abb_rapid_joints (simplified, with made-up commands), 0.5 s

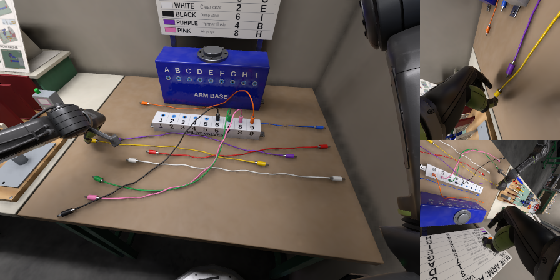R joints 118 10 -47 26 76 -103 -120, 634 -162 476, 80 -2 -60, -39 75 -54, 15, tips 15 26 124, 15 68 125, 7 43 74, -10 40 66, -22 40 59. L joints 80 52 -93 98 35 -66 34, 586 322 33, 14 51 -85, -96 28 0, 14, tips 15 -26 125, 15 -67 125, 6 -44 75, -10 -40 66, -21 -39 59. Torso joints 389. Base. Head -8 49. Camera 101 -10 505, 65 -9 -75, -14 -99 0
T_ROB_R: MoveAbsJ [118.4,10.1,-46.6,26.2,76.2,-103.1,-120.4], v10, fine, tool0;
T_ROB_R: g_MoveTo 14.6;
T_ROB_R: Set_thumb [14.7,26.2,124.0];
T_ROB_R: Set_index [14.7,68.1,125.0];
T_ROB_R: Set_middle [6.5,43.4,74.1];
T_ROB_R: Set_ring [-9.8,40.4,65.6];
T_ROB_R: Set_little [-21.7,39.6,59.1];
T_ROB_L: MoveAbsJ [80.4,52.5,-93.3,98.3,35.0,-65.7,34.4], v10, fine, tool0;
T_ROB_L: g_MoveTo 14.2;
T_ROB_L: Set_thumb [15.4,-26.3,124.6];
T_ROB_L: Set_index [15.2,-67.2,125.1];
T_ROB_L: Set_middle [6.1,-43.7,74.6];
T_ROB_L: Set_ring [-9.8,-40.2,66.5];
T_ROB_L: Set_little [-21.0,-38.8,59.4];
Set_torso [388.9];
Set_base [0.0,0.0,0.0];
Set_head [-8.0,48.6];

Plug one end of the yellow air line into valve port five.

T_ROB_R: g_MoveTo 14.7;
T_ROB_R: Set_thumb [14.6,26.3,124.0];
T_ROB_R: Set_index [14.5,67.6,125.0];
T_ROB_R: Set_middle [6.4,43.6,73.6];
T_ROB_R: Set_ring [-9.8,40.4,65.8];
T_ROB_R: Set_little [-21.5,39.6,59.1];
T_ROB_L: MoveAbsJ [77.2,47.1,-97.7,98.5,20.0,-74.2,38.3], v50, fine, tool0;
T_ROB_L: g_MoveTo 14.4;
T_ROB_L: Set_thumb [15.3,-25.5,124.0];
T_ROB_L: Set_index [15.4,-67.4,124.9];
T_ROB_L: Set_middle [6.0,-43.7,74.9];
T_ROB_L: Set_ring [-9.8,-40.2,66.6];
T_ROB_L: Set_little [-21.3,-38.7,59.9];
